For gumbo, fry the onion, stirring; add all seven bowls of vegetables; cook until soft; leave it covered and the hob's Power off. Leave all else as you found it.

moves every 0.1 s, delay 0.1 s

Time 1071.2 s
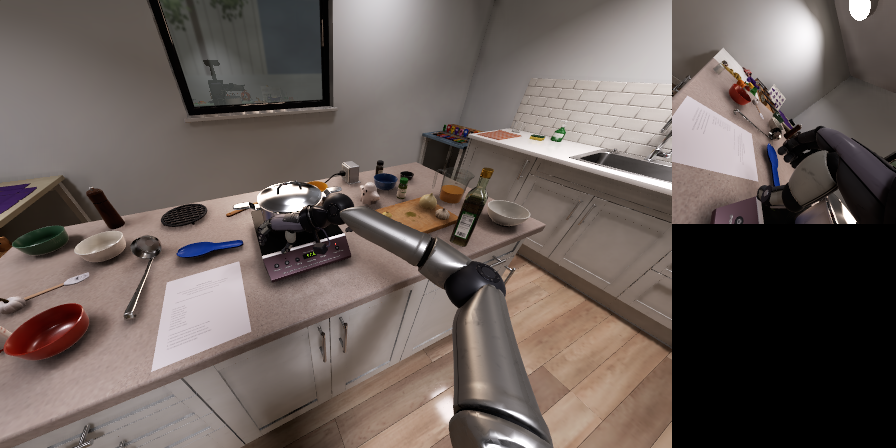C536 R460594358457590506411457513043t513511604i518568605m503568605r489568602e560580314 E476535

hold
hold
hold
hold
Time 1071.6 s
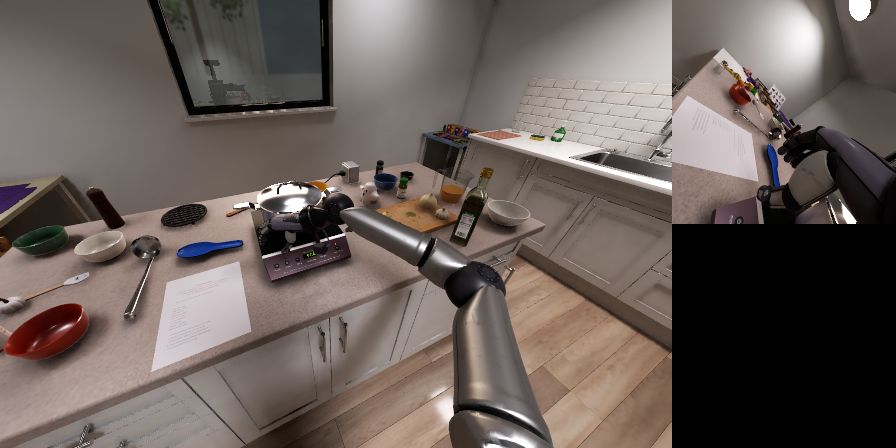C536 R460594358457590506411457513043t513511604i518568605m503568605r489568602e560580314 E476535

hold
hold
hold
hold
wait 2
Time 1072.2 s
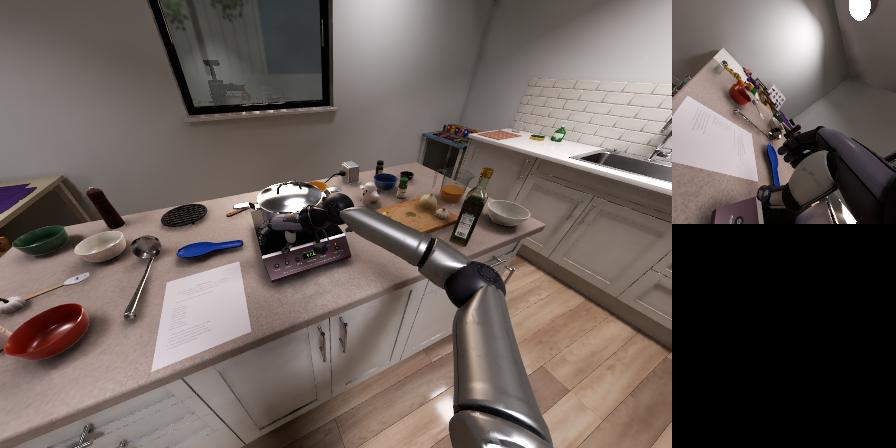C536 R460594358457590506411456513043t513511604i518568605m503568605r489568602e560580314 E476535

hold
hold
hold
hold
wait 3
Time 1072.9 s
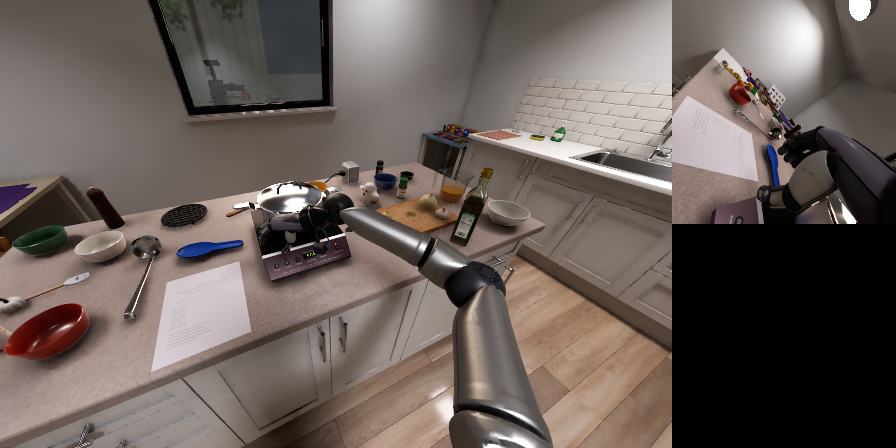C536 R460594358457590506411456513043t513511604i518568605m503568605r489568602e560580314 E476535

hold
hold
hold
hold
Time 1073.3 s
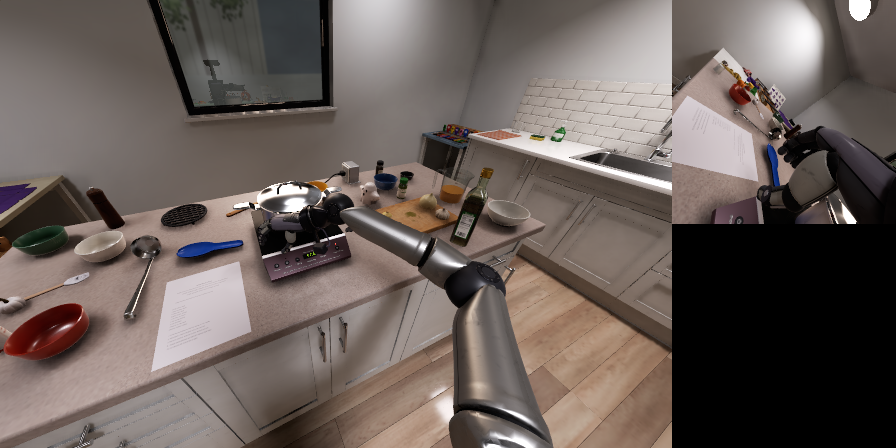C536 R460594358457590506411456513043t513511604i518568605m503568605r489568602e560580314 E476535

hold
hold
hold
hold
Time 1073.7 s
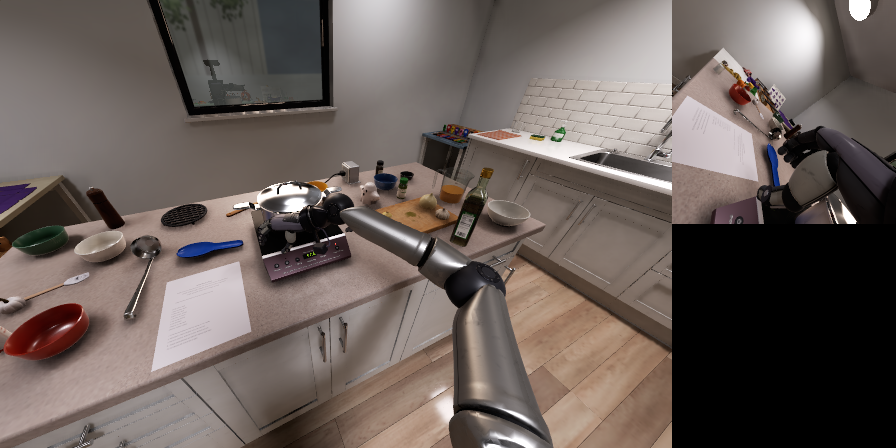C536 R460594358457590506411457513043t513511604i518568605m503568605r489568602e560580314 E476535

hold
hold
hold
hold
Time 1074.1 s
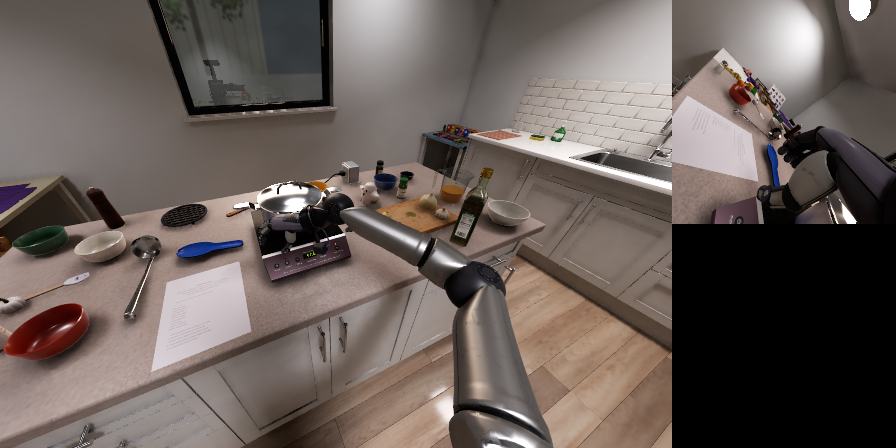C536 R460594358457590506411457513043t513511604i518568605m503568605r489568602e560580314 E476535

hold
hold
hold
hold
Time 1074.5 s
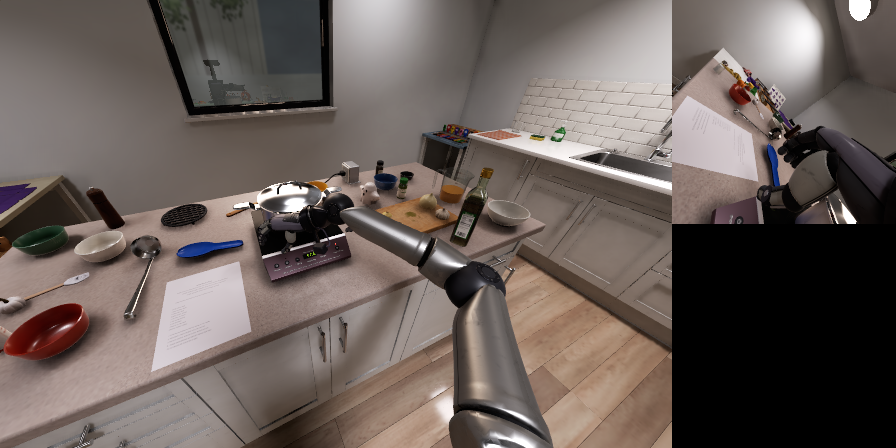C536 R460594358457590506411456513043t513511604i518568605m503568605r489568602e560580314 E476535

hold
hold
hold
hold
hold
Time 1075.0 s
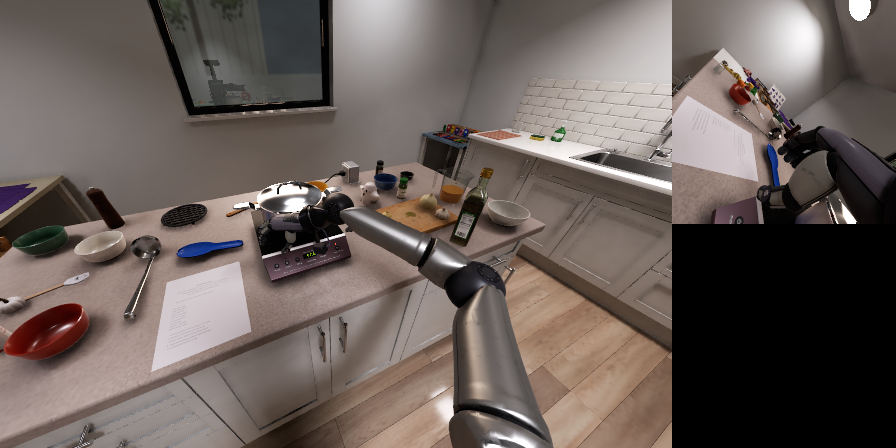C536 R460594358457590506411456513043t513511604i518568605m503568605r489568602e560580314 E476535

hold
hold
hold
hold
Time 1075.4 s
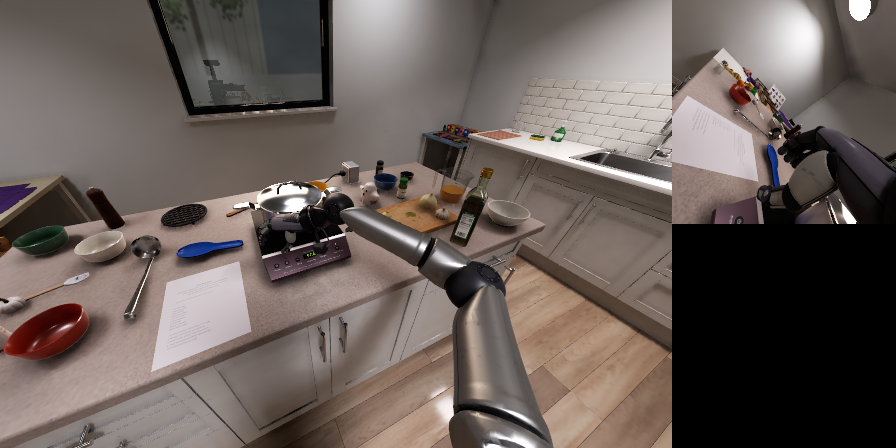C536 R460594358457590506411456513043t513511604i518568605m503568605r489568602e560580314 E476535

hold
hold
hold
hold
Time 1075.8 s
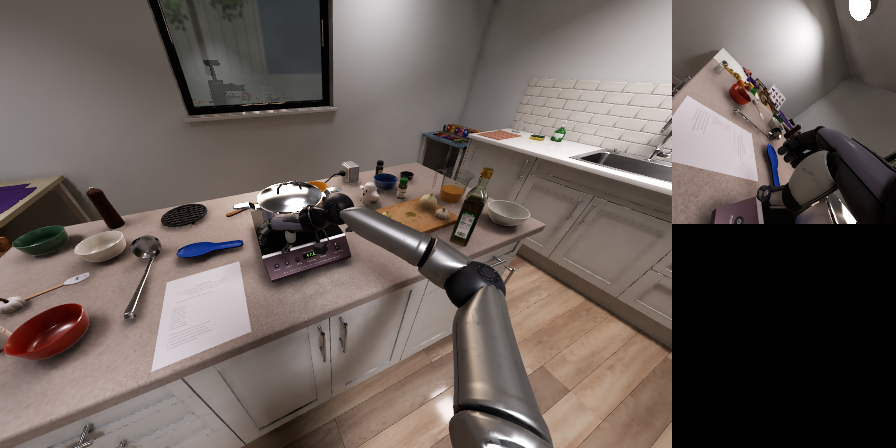C536 R460594358457590506411457513043t513511604i518568605m503568605r489568602e560580314 E476535

hold
hold
hold
hold
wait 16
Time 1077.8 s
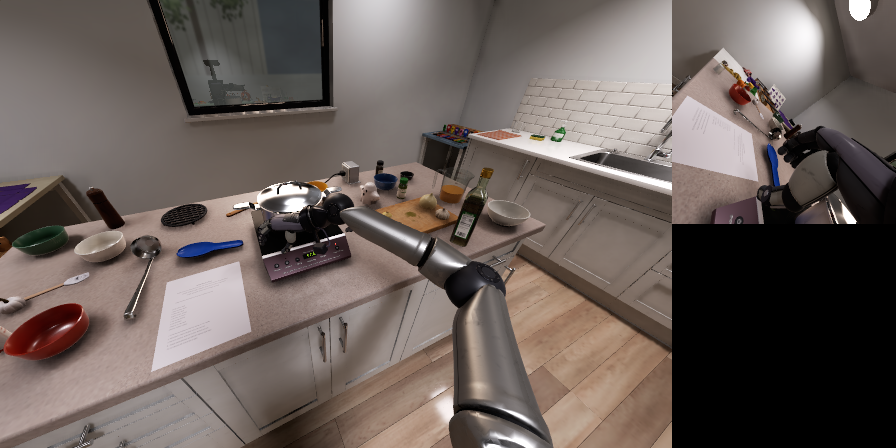C536 R460594358457590506411456513043t513511604i518568605m503568605r489568602e560580314 E476535

hold
hold
hold
hold
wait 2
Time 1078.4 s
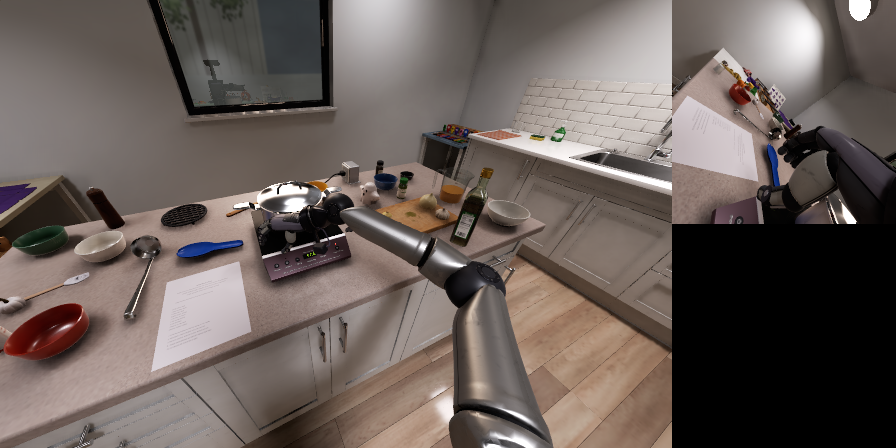C536 R460594358457590506411457513043t513511604i518568605m503568605r489568602e560580314 E476535

hold
hold
hold
hold
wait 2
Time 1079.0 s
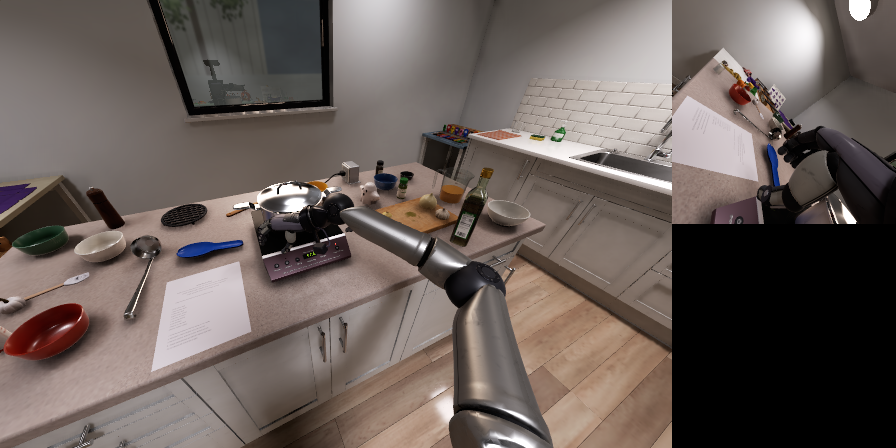C536 R460594358457590506411456513043t513511604i518568605m503568605r489568602e560580314 E476535

hold
hold
hold
hold
hold
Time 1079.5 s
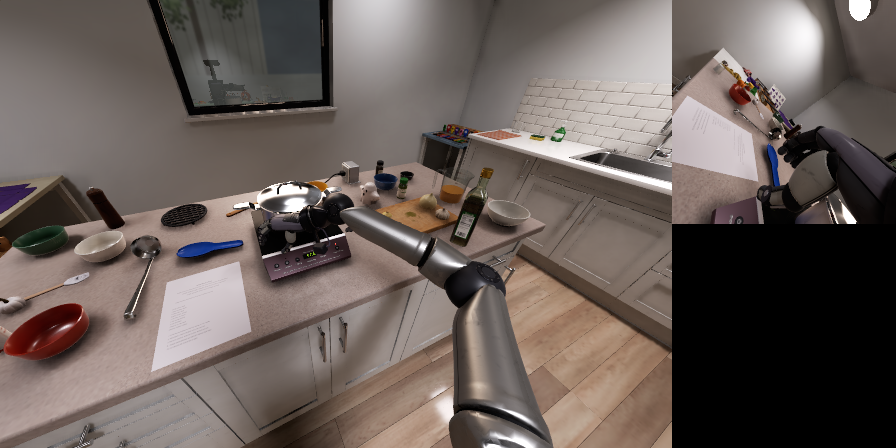C536 R460594358457590506411457513043t513511604i518568605m503568605r489568602e560580314 E476535

hold
hold
hold
hold
hold
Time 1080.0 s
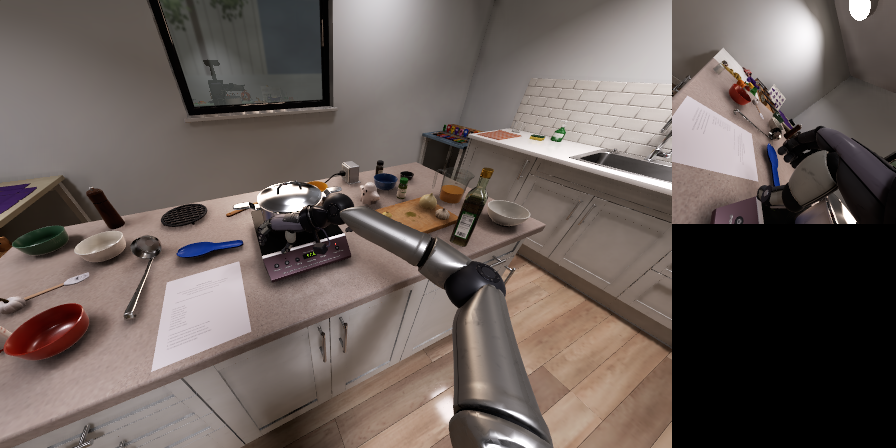C536 R460594358457590506411456513043t513511604i518568605m503568605r489568602e560580314 E476535

hold
hold
hold
hold
hold
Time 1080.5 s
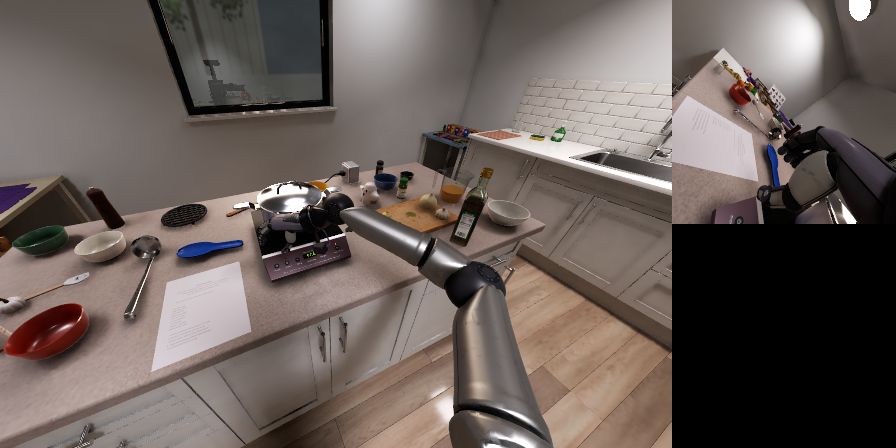C536 R460594358457590506411457513043t513511604i518568605m503568605r489568602e560580314 E476535

hold
hold
hold
hold
hold
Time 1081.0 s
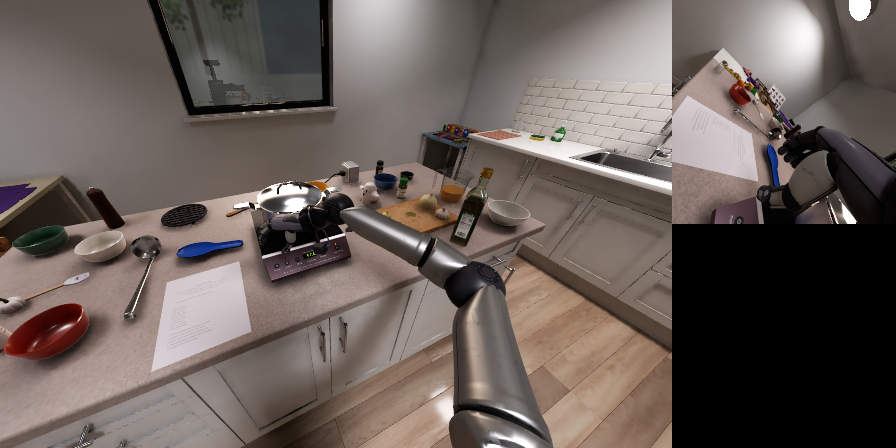C536 R460594358457590506411457513043t513511604i518568605m503568605r489568602e560580314 E476535

hold
hold
hold
hold
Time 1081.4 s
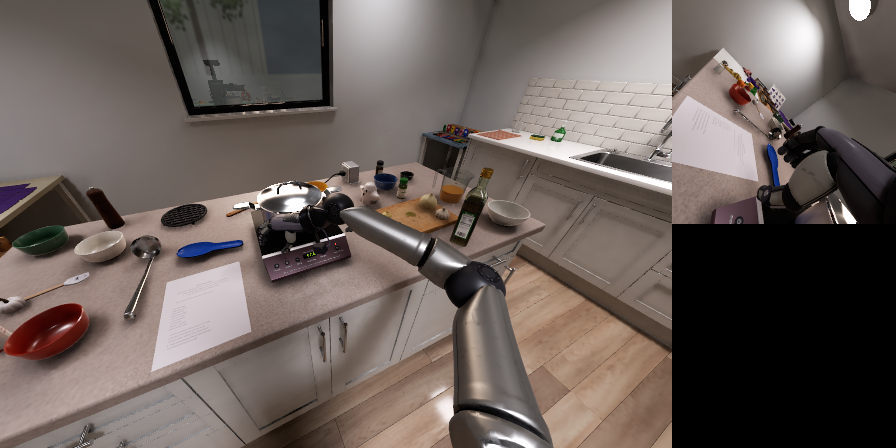C536 R460594358457590506411456513043t513511604i518568605m503568605r489568602e560580314 E476535

hold
hold
hold
hold
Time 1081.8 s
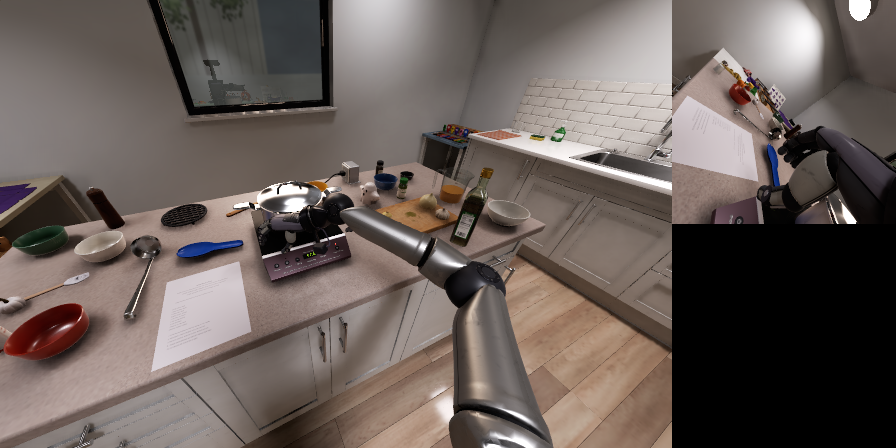C536 R460594358457590506411456513043t513511604i518568605m503568605r489568602e560580314 E476535

hold
hold
hold
hold
hold
